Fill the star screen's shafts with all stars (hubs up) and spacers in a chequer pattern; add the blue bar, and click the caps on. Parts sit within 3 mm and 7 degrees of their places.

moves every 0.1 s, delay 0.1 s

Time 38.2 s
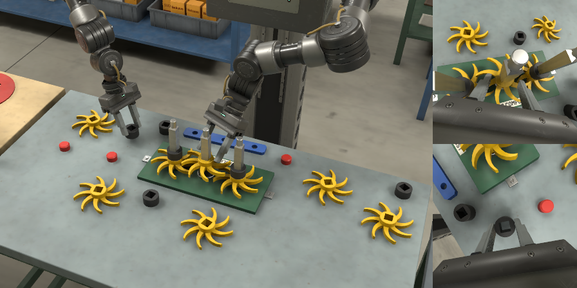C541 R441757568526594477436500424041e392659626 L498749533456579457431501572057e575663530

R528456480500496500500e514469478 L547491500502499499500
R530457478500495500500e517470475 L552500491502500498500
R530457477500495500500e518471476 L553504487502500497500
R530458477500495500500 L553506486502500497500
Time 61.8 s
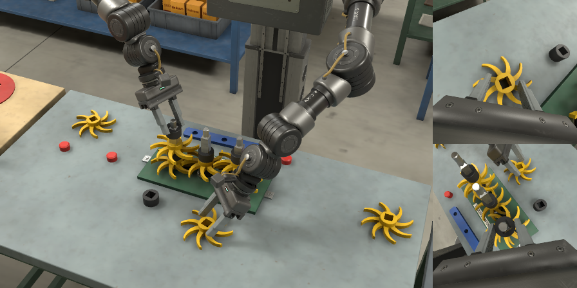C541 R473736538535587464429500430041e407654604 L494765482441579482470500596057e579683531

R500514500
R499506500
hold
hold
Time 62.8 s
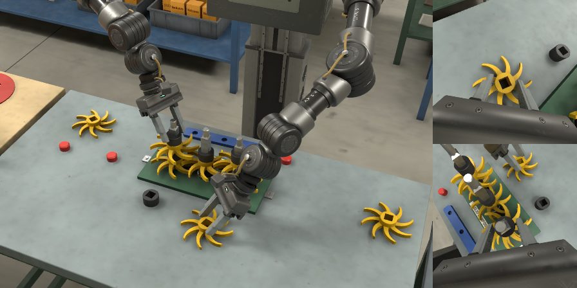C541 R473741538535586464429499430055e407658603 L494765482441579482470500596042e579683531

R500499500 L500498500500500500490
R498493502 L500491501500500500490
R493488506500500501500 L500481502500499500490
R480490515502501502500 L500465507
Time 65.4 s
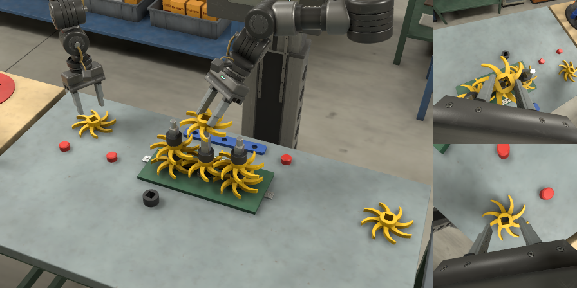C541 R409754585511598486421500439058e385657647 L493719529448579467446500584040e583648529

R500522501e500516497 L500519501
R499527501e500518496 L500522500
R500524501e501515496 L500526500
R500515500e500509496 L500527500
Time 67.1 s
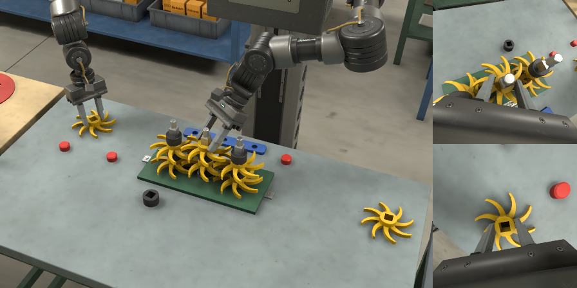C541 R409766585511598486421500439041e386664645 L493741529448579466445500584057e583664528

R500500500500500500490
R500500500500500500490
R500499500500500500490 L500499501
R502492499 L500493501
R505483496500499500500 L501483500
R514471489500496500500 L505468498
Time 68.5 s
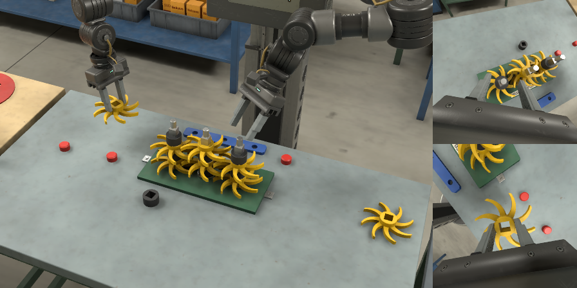C541 R434736566513598489436500423041e396646622 L520723519454583469444500583057e613650528

R539466471500490500500 L552514481503499497500e547508508
R541467470500490500500 L552516481502499497500e545508510
R542470469500490500500 L552517481502499497500e544509512
R543477468500489500500 L552518481502499496500
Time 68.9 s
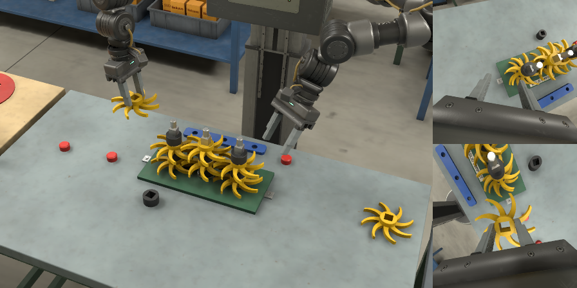C541 R450722555514599491448500415041e408637608 L541729512458586471443500582057e632653532

R544485467500489500500 L552517481502499496500
R542494468500489500500 L551517481502498496500
R538502472499490499500 L551517481503498497500
R526508481499494499500 L551518481503499497500
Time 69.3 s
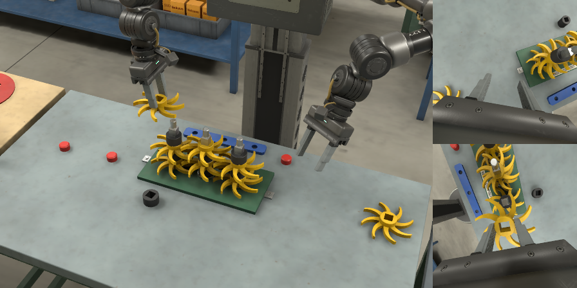C541 R466717544515599494459500409041e420634597 L559735505462589473442500581057e643657537

R514510490499497500500 L552517481502499497500e525504515
R504506497 L550516481502499496500e523504514
R500502500 L550516481502499496500e520505513
Re501497501 L550517482502499496500e516506510
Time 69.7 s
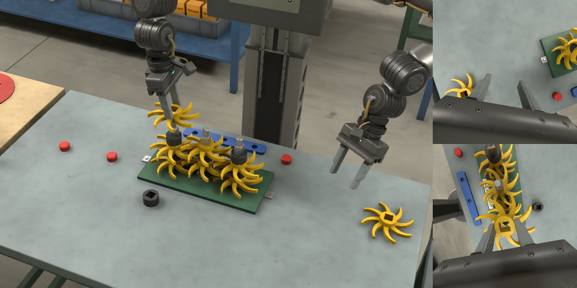C541 R473720538516599494465500406041e426637591 L580742498466591476441500581057e654659543

L551517482502498496500e515505510
L547515483502498497500e510505508
L540515485502499498500e507505505
L526513490501500498500e503504501
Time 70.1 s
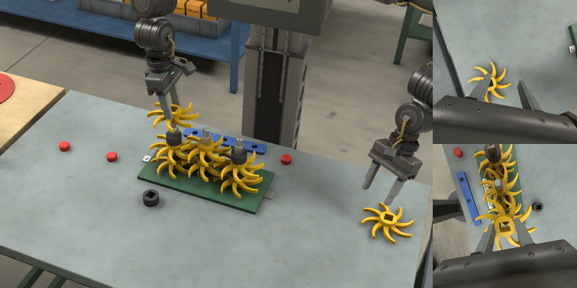C541 R473720538516599494465500406041e427636591 L602750490472593478439500579057e660662548

L513510495
L505506498
hold
L500500500
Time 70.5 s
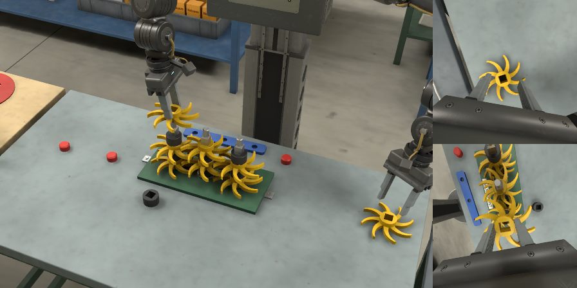C541 R473720538516599494465500406041e427636591 L607753488473594479439500579057e660663548

hold
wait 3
L499500501
hold
hold
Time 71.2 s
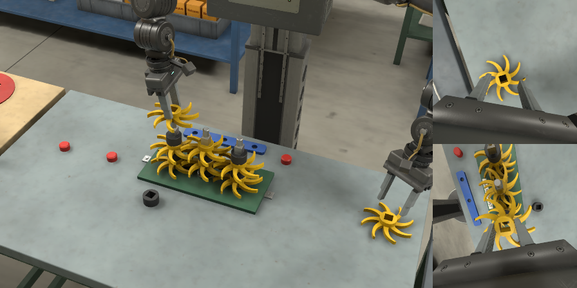C541 R473720538516599494465500406041e427636591 L607753488473594479439500579057e660663548

hold
R500506500500499500500
R500512500 L500499500
R499519500
R499522500
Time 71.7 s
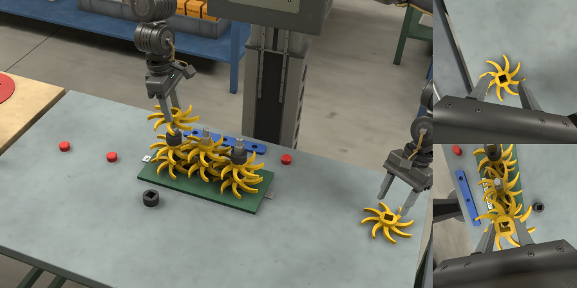C541 R473723538516599494466500406041e427637591 L607753488473594479439500579057e660663548

R500524501
R500523501
R500518501
R500513500
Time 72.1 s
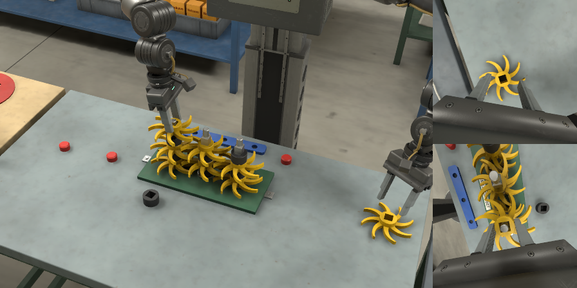C541 R473733538516599494466500406041e426644589 L607753488473594479439500579057e660663548

R500506500
hold
hold
hold
R500502500501500500516
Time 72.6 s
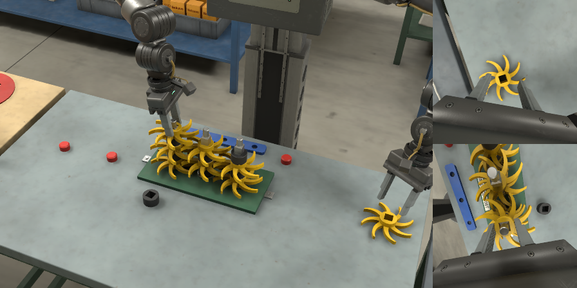C541 R473735538516598493466499406041e426645589 L607753488473594479439500579057e660663548

hold
hold
hold
R500496500
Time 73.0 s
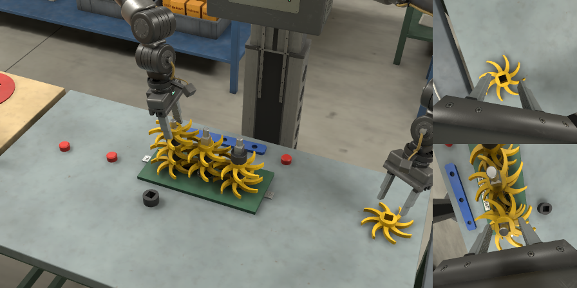C541 R473735538516599494466500406057e426646589 L607753488473594479439500579057e660663548

R500488500
R498478496499501498500
R495469490498502495500
R491470482497505492500
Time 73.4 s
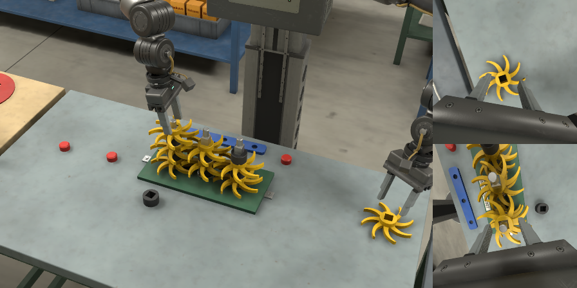C541 R473729537518598493465500406057e426643589 L607753488473594479439500579057e660663548

R488480474496507490500
R486494468494508488500
R484506464493509486500
R483517463492510486500
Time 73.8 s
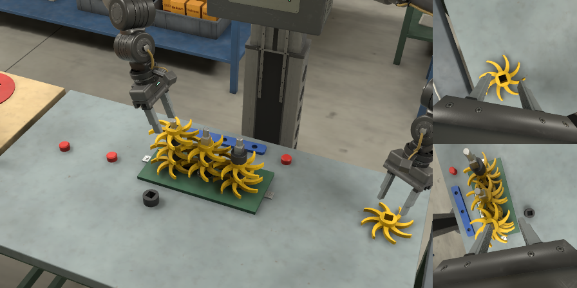C541 R467723525533593484455500411057e421645593 L607753488473594479439500579057e660663548

R483528462491510486500
R484538465491510487500
R486544469492509489500
R489545476494507491500
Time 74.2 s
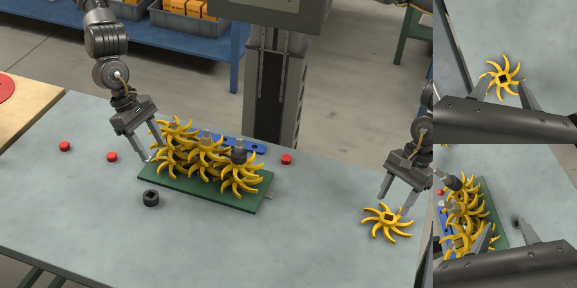C541 R461737510546583469444500417057e418662593 L607753488473594479439500579057e660663548

R494544484495504494500
R497537491497503497500
R499525496498502499500
R499513499
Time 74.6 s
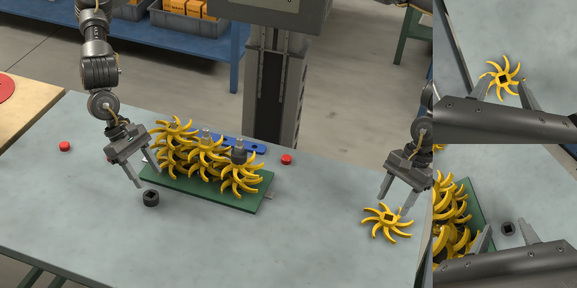C541 R459750506549579464440501420057e420672592 L607753488473594479439500579057e660663548

R500506500
hold
hold
hold
R501506500
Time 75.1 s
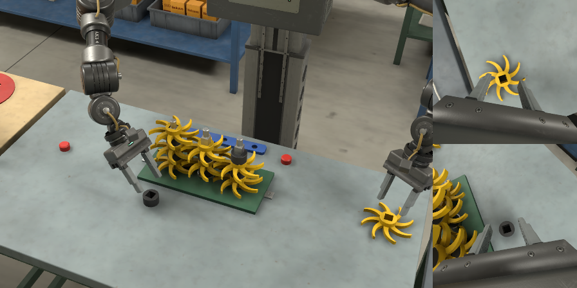C541 R459753505549579463440500420057e421675591 L607753488473594479439500579057e660663548

R501513501
R501523501
R501527500
R501523500
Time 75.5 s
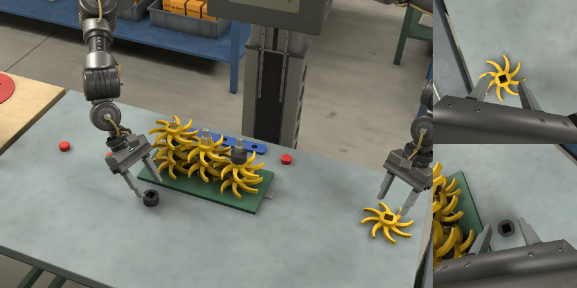C541 R460759506549579463440500420057e422678591 L607753488473594479439500579057e660663548

R500516501
R500507500
hold
hold
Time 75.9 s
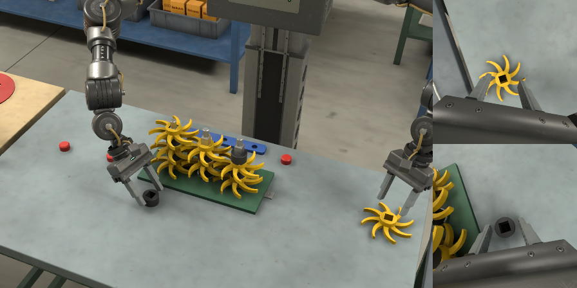C541 R460765505549579463440500420057e424683590 L607753488473594479439500579057e660663548

hold
R500500500500500500460
R500500500500500500460
R500500501500500500460
R500500501500500500460
